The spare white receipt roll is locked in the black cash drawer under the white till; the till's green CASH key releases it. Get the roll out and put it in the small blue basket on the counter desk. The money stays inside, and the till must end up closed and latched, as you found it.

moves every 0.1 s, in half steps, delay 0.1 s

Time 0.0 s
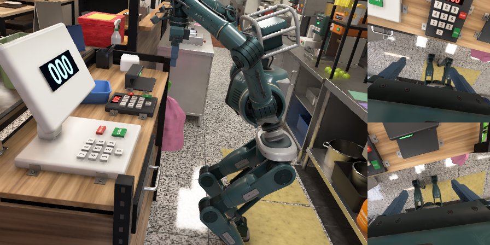C526 R502584633500600499505501600110e561550673 L500583540501600500504500600110e557558502

hold
L498500496
L495500485500498503500
L490500461500494511500e522500480
L484502433501492517500e539502465
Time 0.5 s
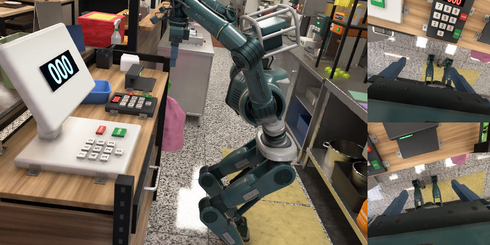C526 R502584633500600499505501600110e561550673 L499583536497600500502500600110e559558500

L480504407501490520500e548508455
L481510386499490524500e556516446
L482518370499490527500e565526437
L487530362499492527500e567534434
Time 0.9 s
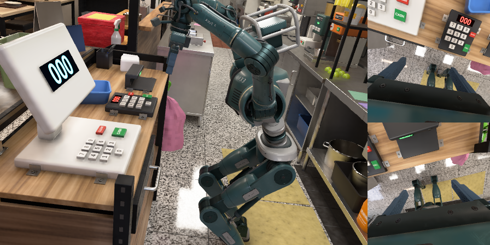C526 R502584633500600499505501600110e561550673 L495586513480598499495500600110e570562489

L490542362501496525500e566544436
L493554370499498524500e562554440
L495564386496502521500e554558446
L494572407496506519500e542560452
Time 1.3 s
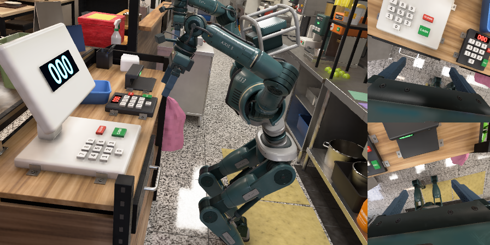C526 R502584633500600499505501600110e561551673 L494597486463593499495499600110e583573476

L491572431499508516500e531558461
L490566452499510513500e523552470
L491552469499508510500e515542478
L494538483499506507500e508530486
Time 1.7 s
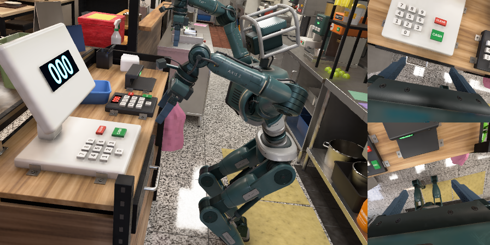C526 R502584633500600499505501600110e561550673 L492611474454589501502499600110e589584469

L497522492
L499508499499502501500
L500500500
hold
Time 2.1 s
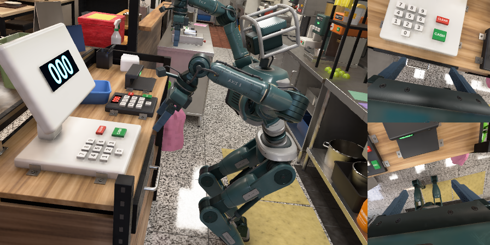C526 R502584633500600499505501600110e561550673 L491614473453588502504500600110e589586468

hold
L480500503501494493460
L462502508504488487460
L452504513505486486460
L454504511507486487460
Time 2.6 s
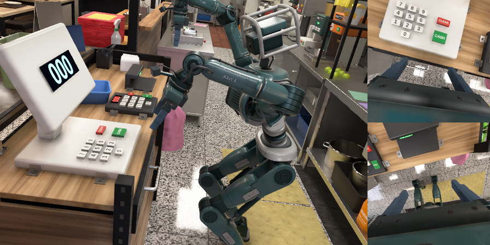C526 R502584633500600499505501600110e561550673 L486615474458591501498498600093e581578473

L454502511505486486460
L454502511504486487460
L454502511504486487460
L455504510504484487460
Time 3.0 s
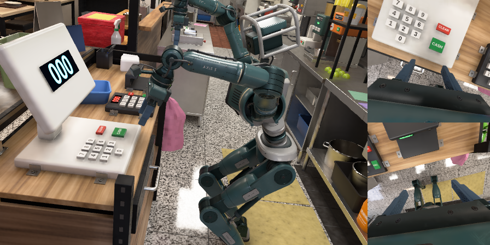C526 R502584633500600499505501600110e561550673 L476615476468595500487496599057e566572481

L454506511504484487460
L454508511504486487460
L456520511505488489465e430522533
L462534508505490489500e441530527
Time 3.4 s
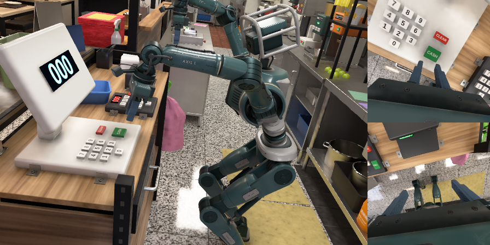C526 R502584633500600499505501600110e561550673 L467616479478598500475495597021e551573490

L473546505503492491500e459526514
L483546503501494496500e480518503
L493530502e494510497
hold
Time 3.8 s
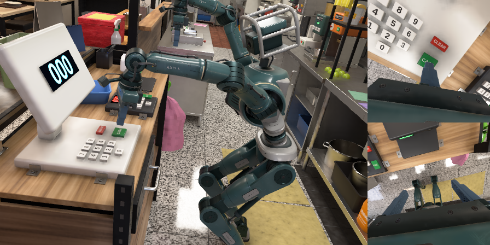C526 R502584633500600499505501600110e561550673 L462626480483599501469494595000e545577492

hold
hold
hold
hold
L500504500
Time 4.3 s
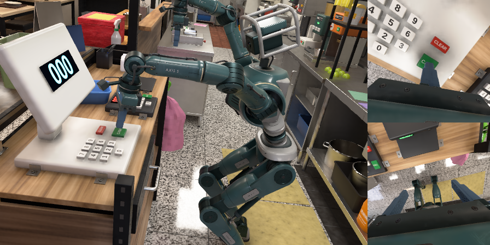C526 R502584633500600499505501600110e561550673 L461626480483599501470494595000e545577492

L500508500
L499512499
L499512499
L499512501
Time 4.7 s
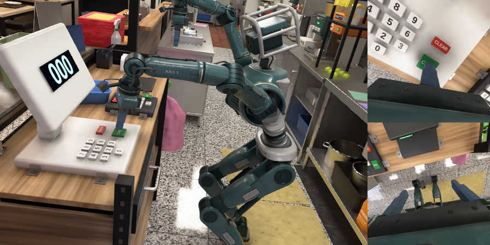C526 R502584633500600499505501600110e561550673 L461628480483599501470494595000e545578491

L499510501
L500510500
L500510500
L500508500
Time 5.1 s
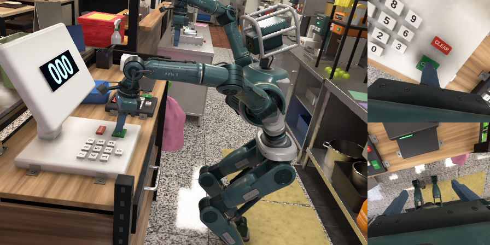C526 R502584633500600499505501600110e561550673 L461630480483599501470494595000e545578491

L500510500
L500512500
L500500500
hold
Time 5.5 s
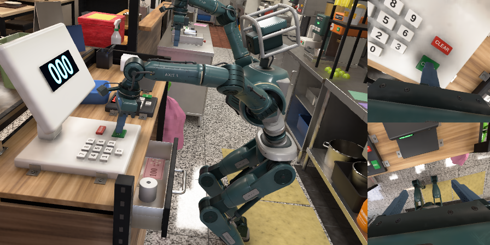C526 R502584633500600499505501600110e561550673 L461630480483599501470494595000e545578491

hold
hold
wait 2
L514464494499504501500
L529430486497510506540
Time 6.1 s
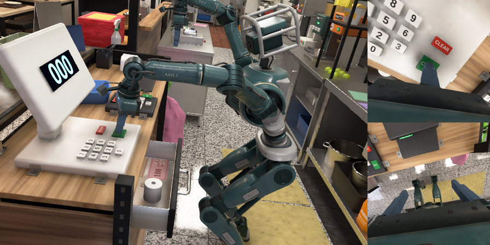C526 R502584633500600499505501600110e561550673 L461630480483599501470494595000e546577490

L556440473496516510540
L578478461495522511540
L588510456493524513540
L589524458493524513540
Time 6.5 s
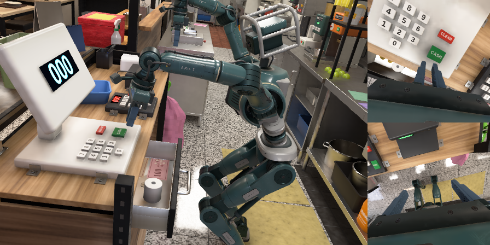C526 R502584633500600499505501600110e561550673 L474621473476597500483495598025e565577478

L588536459493522510540
L581546461495518509540
L564548470496514507532e556628449
L547544479497510503500e522648465
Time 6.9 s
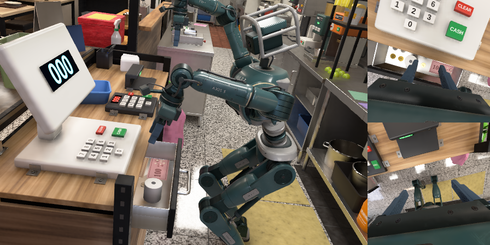C526 R502584633500600499505501600110e561550673 L492629466467594501499499600061e584598464

L538538483497508500500
L525526488497504500500
hold
hold
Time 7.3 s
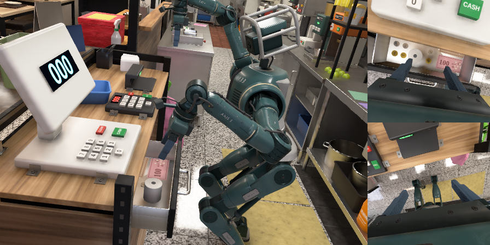C526 R502584633500600499505501600110e561551672 L498635464465594501504500600080e582622463

hold
hold
hold
L485524472503500506500
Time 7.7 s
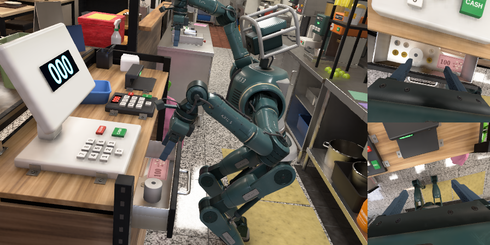C526 R502584633500600499505501600110e561551672 L498635463466594501504501600080e582621463

L470548444503500511500
L467568442502500513500
L475572454499500510500e499552510
L484578474e505546510
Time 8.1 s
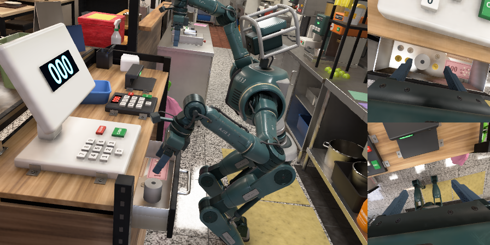C526 R502584633500600499505501600110e561550673 L493646454459591502504499600080e581632464

L490578488500498503500e506546511
L494570497
L497556500
L497532500
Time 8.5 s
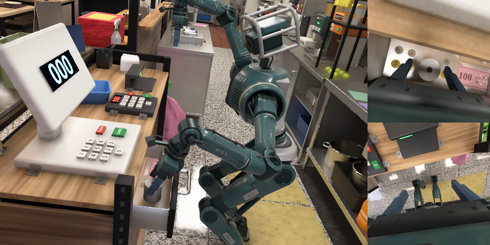C526 R502584633500600499505501600110e561550673 L491661451458591502503499600080e582641467

hold
hold
L501500501500500500460
L500500500500500500460
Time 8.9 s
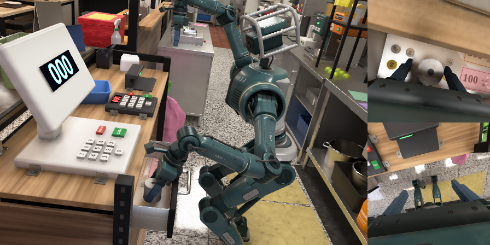C526 R502584633500600499505501600110e561550673 L491664451458591502503499600079e582642467

L500500500500500500460
L500498500500500500460
L500500500500500500460
L500500500500500500490
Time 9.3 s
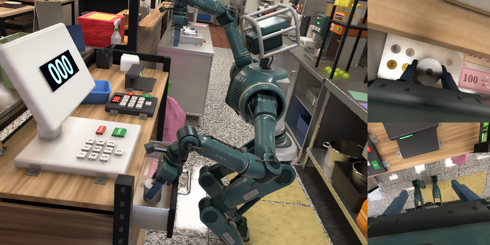C526 R502584633500600499505501600110e561550673 L491664451458591502503499600055e582642467

L500500500500500500490
L500500500500500500490
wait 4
Le493510504
Le481530515
Le470544524
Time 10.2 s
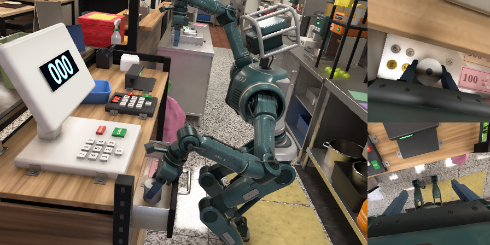C526 R502584633500600499505501600110e561550673 L491664451458591502503499600054e580645468

L501500499e464548529
Le461546532
Le459542535
L500502500e456536535
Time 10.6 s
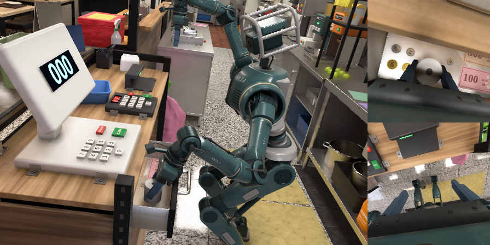C526 R502584633500600499505501600110e561550673 L491664451457590502504499600054e572655475

L506488500e471516519
L514462500e501482487
L517430499e520446461
L513408501e525418450
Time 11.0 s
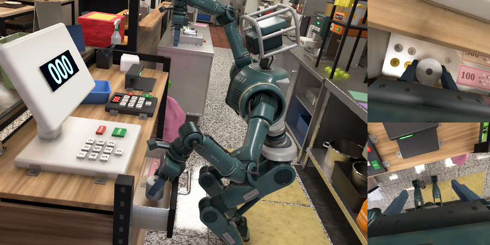C526 R502584633500600499505501600110e561550673 L493656451458591502503500600054e571652474

L506396503e524396448
L501392501e517392458
L500398503
L499412507
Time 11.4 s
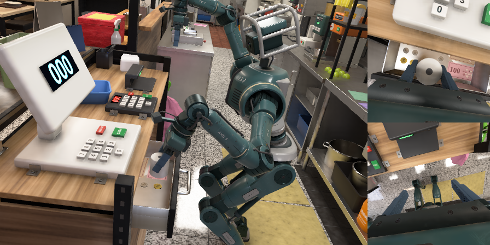C526 R502584633500600499505501600110e561550673 L494634452458591502503500600054e574630465

L497426509
L491430524e468466505
L483428550500498503500e458470510
L474438574500496506500e464474510
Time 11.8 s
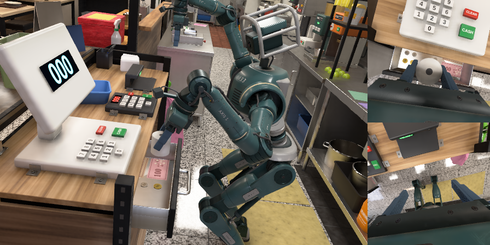C526 R502584633500600499505501600110e561550673 L492619457457590502503500600054e568622466

L467458590e469478509
L463476597500498506500e472482509
L462484602500498506500e471482511
Re500498503 L465486602502496504500e467484515
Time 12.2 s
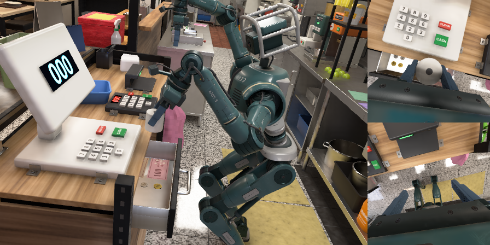C526 R502584633500600499505501600110e561550673 L484612478454589500500501600054e561617468

Re499502501 L465486602502496504500e460482520
Re500506500 L463488600500498506500e455480524
L463486600500498506500e450482530
L465486602502498504500e449476534
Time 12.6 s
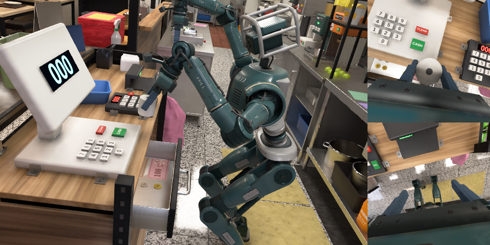C526 R502584633500600499505501600110e561550673 L477609499451587498498501600054e551613473

L464486603502496504500e447476538
L462486599500496506500e449470543
L461488597500498506500e452468545
L458490598500498506500e451472552
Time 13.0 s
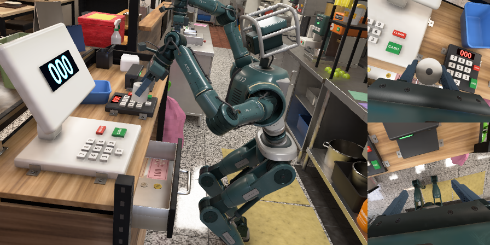C526 R502584633500600499505501600110e561550673 L468606521448585497495500600054e540607482

L452490598500496506500
L446494592500496506500
L439496588500496506500
L430500580500496506500
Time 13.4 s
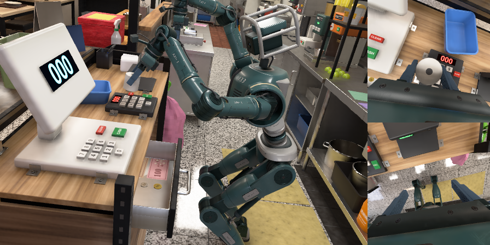C526 R502584633500600499505501600110e561551673 L457605541445584495492500600054e528602497

L422506572500496506500
L413512561499498507500
L408516551499498507500
L405518545500498506500
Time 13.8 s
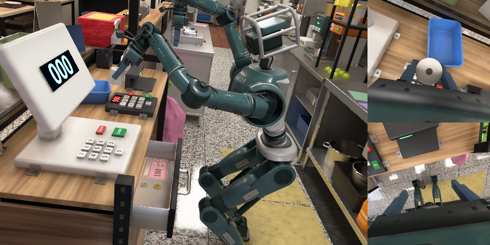C526 R502584633500600499505501600110e561551673 L439607555442581493489501599054e520600516

L407518544500498506500
L418516538500498506500
L434514529
L458510515
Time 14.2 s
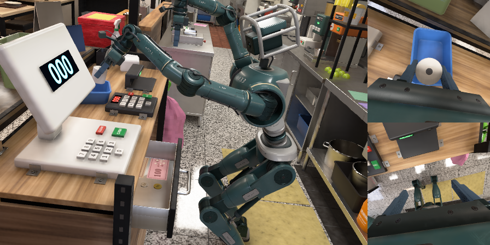C526 R502584633500600499505501600110e561551673 L422611563441580493488500599054e517597538

L482504508
L496500499
hold
hold
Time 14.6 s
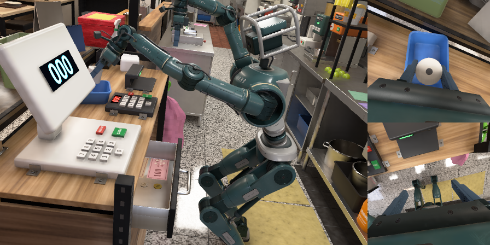C526 R502584633500600499505501600110e561551673 L419612564440580493488500599054e517596542

hold
L501530501
L502558504
L502572504
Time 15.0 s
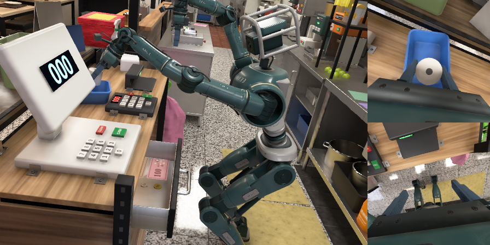C526 R502584633500600499505501600110e561551673 L419618564440580493488500599054e516600538

L502566507
L503554506
L500540503501500499513
L500522500
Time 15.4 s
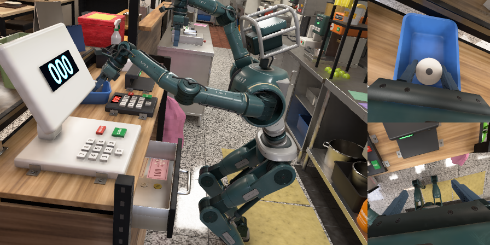C526 R502584633500600499505501600110e561551673 L420630565440580493488500599059e515608533

hold
hold
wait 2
L501468501
L507438496
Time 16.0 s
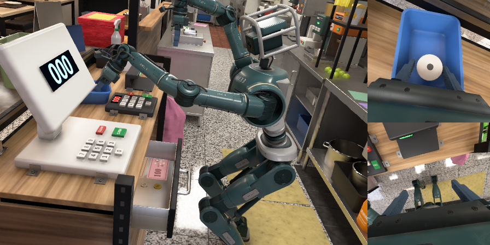C526 R502584633500600499505501600110e561551673 L420630565441580493488500599067e515608534

L530432476e505464466
L552448450500502497500e512486420
L570470431e518506393
L580488427498504496500
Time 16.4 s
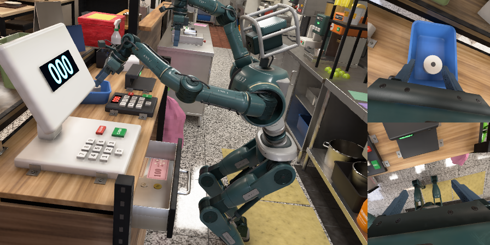C526 R502584633500600499505501600110e561550673 L427617558441580494489500599067e518604520

L584496422500504494500
L584498422500504494500
L584502422
L584506422500504494500
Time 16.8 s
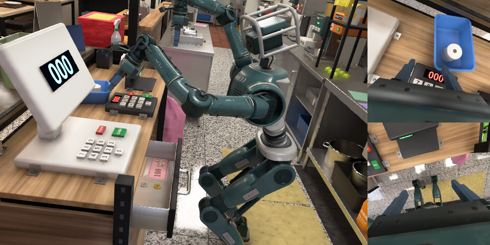C526 R502584633500600499505501600110e561550673 L445616543443582495492500600067e526609499

L585508421
L582510421500504494500
L582512421500504494500
L582514421500504494500e583512427
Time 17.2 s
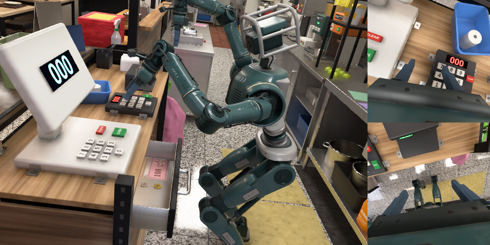C526 R502584633500600499505501600110e561550673 L463617526445583497495500600067e540613482

L582518421500502494500e593504431
L581520423500502494500e597506438
L581522423500504494500
L581522423500504494500
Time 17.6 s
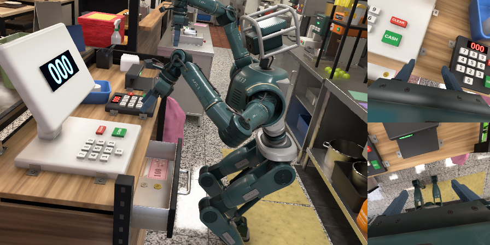C526 R502584633500600499505501600110e561551673 L480621509447585498497500600067e561615468

L578522423501504496500
L578522423501504496500
L578522423498504496500
L580522424498502496500
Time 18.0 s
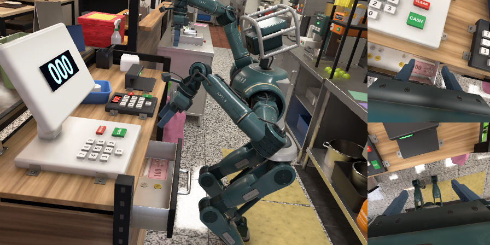C526 R502584633500600499505501600110e561551673 L497626493450586500500500600067e588613462

L580522424501502496500
L577526424501504496500
L570538423
L560552427498502496500
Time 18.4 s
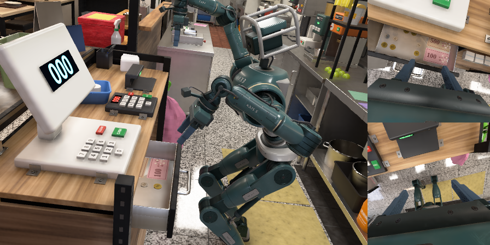C526 R502584633500600499505501600110e561551673 L514631476452588501503500600067e613610465

L541572439
L518588454
L496584469
L475564480
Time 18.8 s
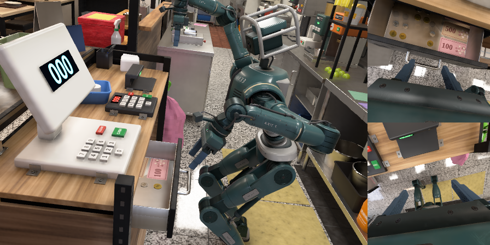C526 R502584633500600499505501600110e561551673 L521647464453588502503500600067e621610468

L450534492
L429512499500500500500
L414500504
L407500503
